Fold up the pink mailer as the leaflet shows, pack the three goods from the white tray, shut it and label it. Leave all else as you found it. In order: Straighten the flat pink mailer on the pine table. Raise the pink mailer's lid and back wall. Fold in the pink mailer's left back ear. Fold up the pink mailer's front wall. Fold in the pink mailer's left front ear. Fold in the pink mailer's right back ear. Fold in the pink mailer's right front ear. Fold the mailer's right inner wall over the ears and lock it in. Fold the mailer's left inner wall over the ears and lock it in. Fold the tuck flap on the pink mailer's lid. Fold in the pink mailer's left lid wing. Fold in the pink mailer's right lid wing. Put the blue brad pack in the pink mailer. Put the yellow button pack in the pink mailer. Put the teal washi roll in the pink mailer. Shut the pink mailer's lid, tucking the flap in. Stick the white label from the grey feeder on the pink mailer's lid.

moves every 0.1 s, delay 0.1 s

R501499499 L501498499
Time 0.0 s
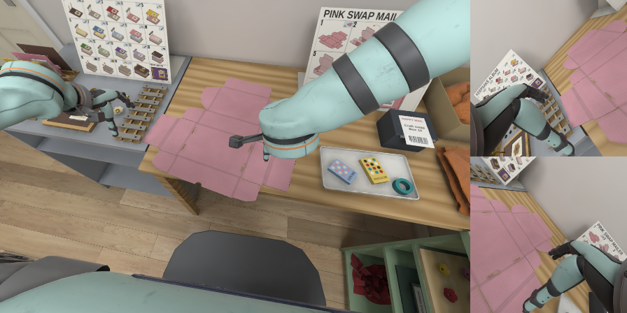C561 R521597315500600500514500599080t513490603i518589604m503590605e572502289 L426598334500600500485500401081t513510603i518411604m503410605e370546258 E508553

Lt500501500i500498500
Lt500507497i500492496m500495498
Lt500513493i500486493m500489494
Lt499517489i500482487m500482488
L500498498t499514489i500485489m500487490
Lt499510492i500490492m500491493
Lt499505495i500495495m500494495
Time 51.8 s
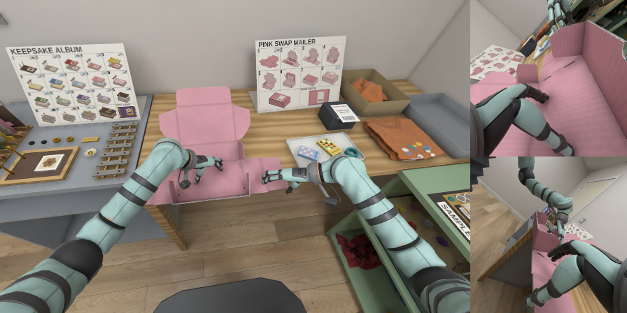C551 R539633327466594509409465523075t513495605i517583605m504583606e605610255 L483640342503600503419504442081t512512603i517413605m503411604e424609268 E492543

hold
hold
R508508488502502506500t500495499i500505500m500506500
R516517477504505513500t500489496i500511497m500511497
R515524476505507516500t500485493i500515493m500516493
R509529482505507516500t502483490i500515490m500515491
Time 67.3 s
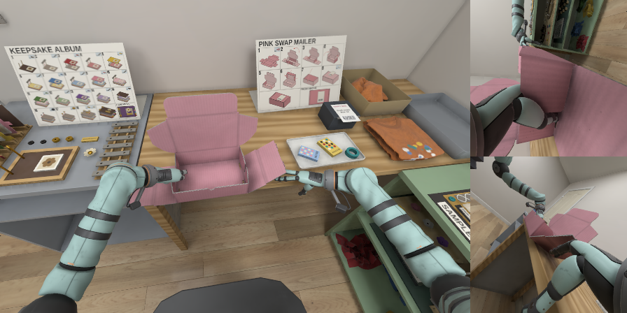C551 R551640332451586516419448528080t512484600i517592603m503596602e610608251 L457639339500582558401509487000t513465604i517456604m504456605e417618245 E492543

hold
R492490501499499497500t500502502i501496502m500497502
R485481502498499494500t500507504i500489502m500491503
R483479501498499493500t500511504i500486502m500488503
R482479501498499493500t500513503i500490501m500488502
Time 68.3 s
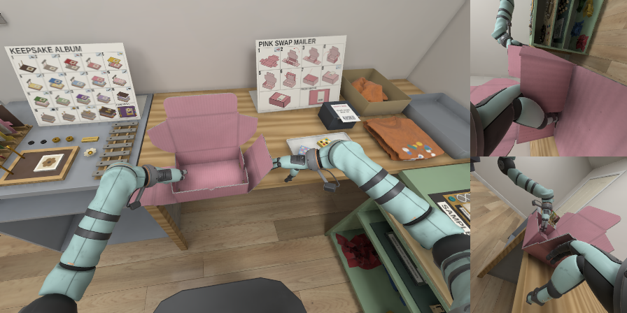C551 R537628335473596506406472519062t513500605i517574605m503575605e612596271 L457639339500582558401509487000t513465604i517456604m504456605e417618245 E492543

R485493509498486491500t500504500
R485491509500487491500t500504500
R485489510502488492500t500501500
R487486509502489493500t500508500i500494500m500497500
R488485508502490494500t501517499i500488499m500494499
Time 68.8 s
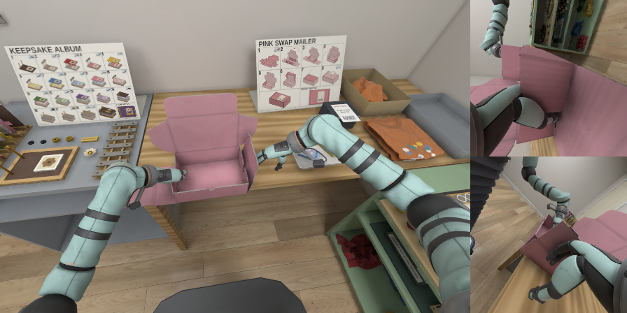C551 R530624340487599502401487498056t513504605i517573605m503572605e605590285 L457639339500582558401509487000t513465604i517456604m504456605e417618245 E492543

R486486505504494497500t501522498i500485499m500493499
R485489502505497500500t500497500i500504500m500504500
R484492500505497502500
R483494500506497504500m500509501
R482497500507499505500t500493500m500507500
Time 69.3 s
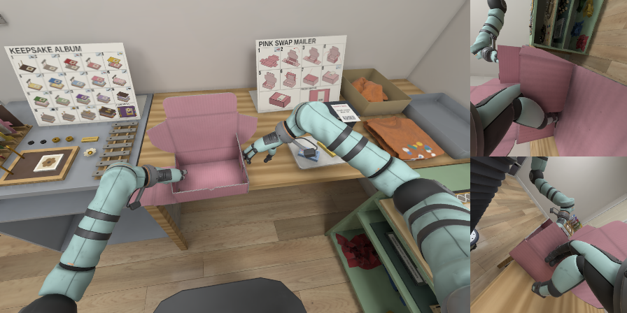C551 R522618342487599510402489486048t513509605i517571605m504569605e599588292 L457639339500582558401509487000t514465604i517456604m504456605e417618245 E492543

R481500500507499506500
R481502500508499506500i500504500m499507500
R482505499509499505500m499506500
R484509499509500505500i501508500 Lt505462474
R487514500509500504500i501508500m500498500
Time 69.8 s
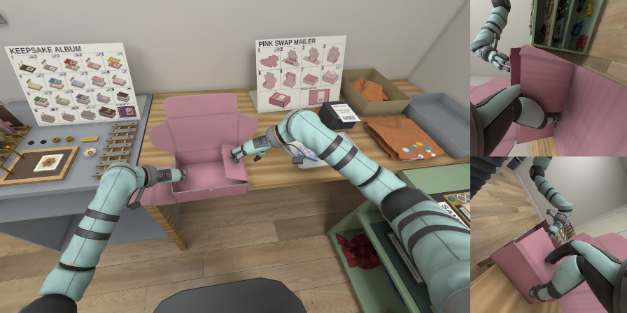C551 R512620343477594524403481483054t513506605i517570605m503577605e595595289 L457639339500582558401509487000t513465604i517456604m504456605e417618245 E492543

R491517501510501500500i501507500m501496500
R494518501512502496500
R496517501512502495500
R500517501511503496500m500499500
R505516502510503497500i500499500e498514484
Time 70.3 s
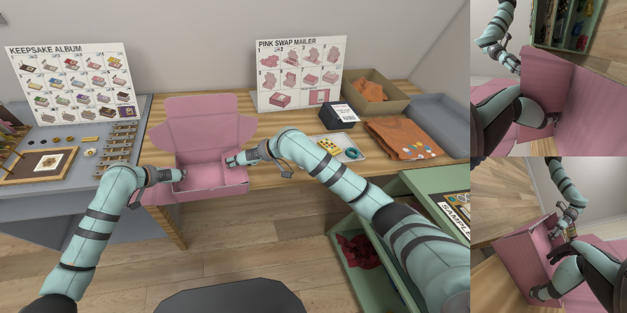C551 R509628344482589541402488482056t513506605i518577605m504573605e593601285 L457639339500582558401509487000t513465604i517456604m504456605e417618245 E492543

R507515502509502498500i500497500
R505509502506501499500
R503503501i500495501
Ri500495501
R501500500500500499500i500494501
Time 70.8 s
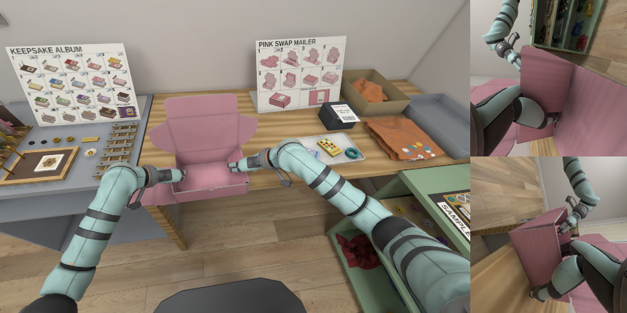C551 R512633345484584551402492483056t513506605i518576605m504573605e593606279 L457639340500582558401509487000t513465604i517456604m504456605e417618245 E492543

hold
Ri499494500
hold
Rt500502500i499499500m500497500
R500501501t500508500i500501500m500492500
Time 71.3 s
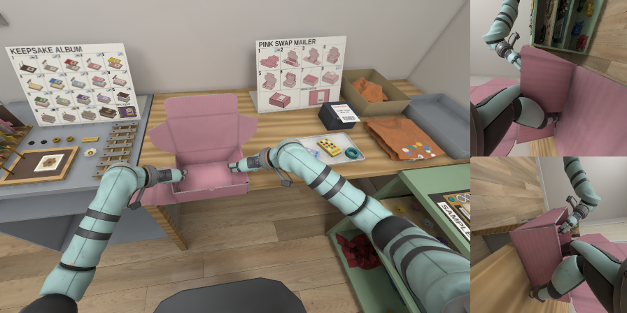C551 R512633345485584551402493483055t513506605i518574605m504573605e593606279 L457639339500582558401509487000t513465604i517456604m504456605e417618245 E492543

R500502502t500511500i500502500m500488500
R500502502t500511500m500497500
R500503502t500510500m500502500
R500503502t500506499i500493500m500498499
R500502501t501519494i500482499m500490498
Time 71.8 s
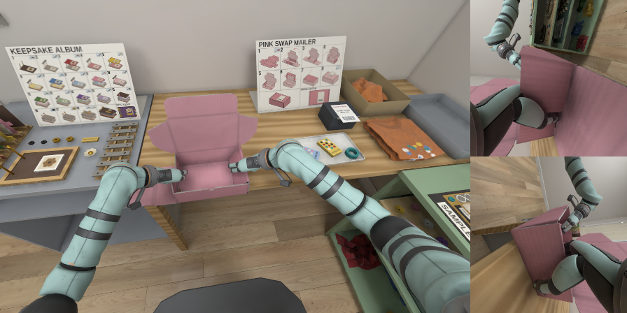C551 R512635346485584551402493483041t513519605i518576605m504570605e592606280 L457639340500582558401509487000t513465604i517456604m504456605e417618245 E492543

R500501501t503531486i500472496m500484496
Rt504532484i499473494m500485496
Rt504528486i499476493m500486497
Rt504528485i499476492m500485496
R499499499t504530483i500476492m501485496
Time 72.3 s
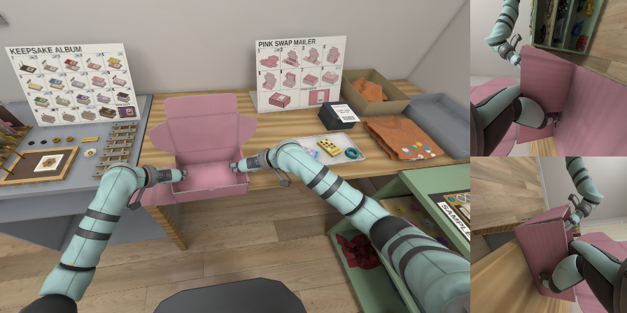C551 R512636346485584551402493483016t513531602i517560605m503559604e592606279 L457639339500582558401509487000t513465604i517456604m504456605e417618245 E492543

Rt505532481i500478492m501485496
Rt505532481m501488497 Lt504462474i498524485m501516490
R497499499500500500500t505532480m500490497
R497499499500500499500
R497500499500500500500m500489496 L500505500500501500500
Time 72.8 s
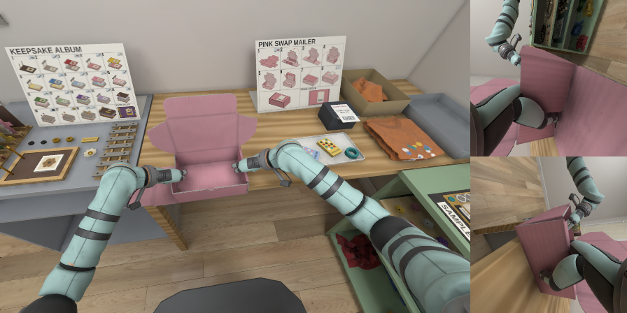C551 R512636347486585551402494483003t514535602i518550603m504551603e592606280 L456639339499582558401509487000t513465604i517456604m503456605e416618245 E492543

R497500499500499502500t505532479
R498500499500498504500
R499500500499497504500
R499499500499497504500
R499499500499498504500
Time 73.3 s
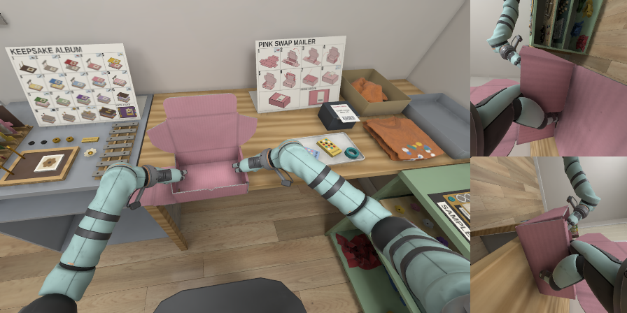C551 R512636347481584550402490481003t514535602i518550603m504551604e592606279 L457639340500581558401509487000t513465604i517456604m503456605e416618245 E492543

R499499499500498505500
R499499499500497505500
R499499500500497504500m500488494
R499499500500497504500
R500499499500497505500
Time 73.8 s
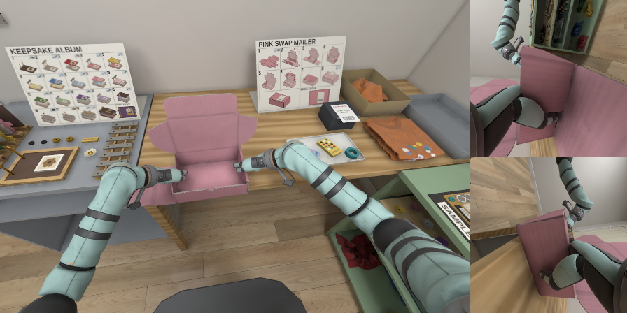C551 R513636347473583549404483477003t514535602i518551603m504551605e593606278 L457639340500581558401509487000t513465604i517456604m503456605e416618245 E492543

R500499500500497505500
hold
R500500499500499500500
R499500499500501498500
R498501499501502497500
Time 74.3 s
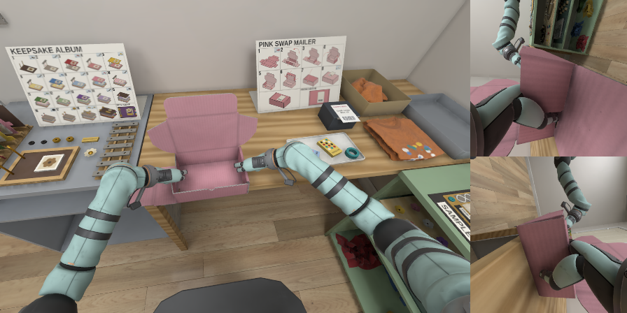C551 R513636347472583548405481477003t514535601i518551603m504551605e593606278 L457639340500581558401509487000t513465604i517456604m503456605e417618245 E492543

R498501499501502496500t505530479m500486493
R497502499501502495500
R497502499501503496500
hold
hold
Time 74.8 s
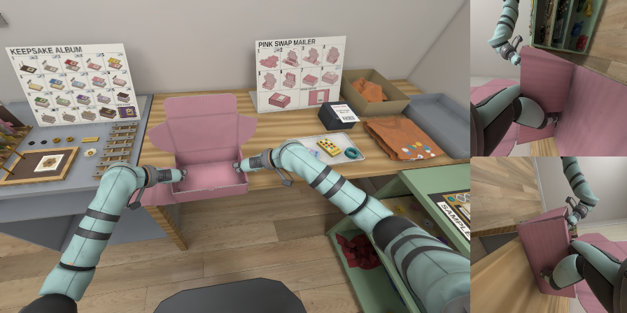C551 R513636347481584550402489481003t513536601i518551604m504552605e593606279 L457639340500581558401509487000t513465604i517456604m503456605e416618245 E492543

R498505499501500499500
R498507499t504524486i499488495m500487493
R499510499500500499500t503517491i499493498m500490495
R499512500t502512495m500493498
R499514500t502509496i499496498m501494498
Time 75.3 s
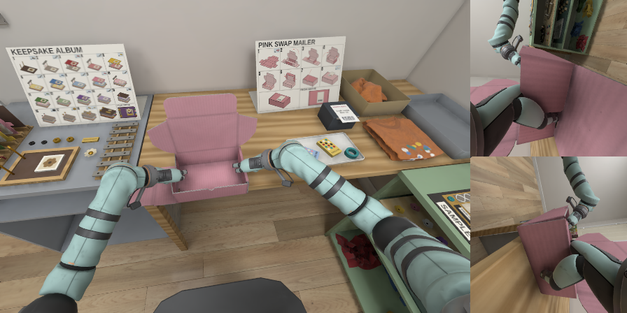C551 R513637347480584550402489481003t512536601i518552604m503552604e593606280 L457639340500581558401509487000t513465604i517456604m503456605e416618246 E492543

R500516500t502507498i500497499m501495499 L500505500
R500516500t502506498i500498499m500496498
Rt503505499i500499500m500496499
R500515501t503504499
Ri500501500m500497499
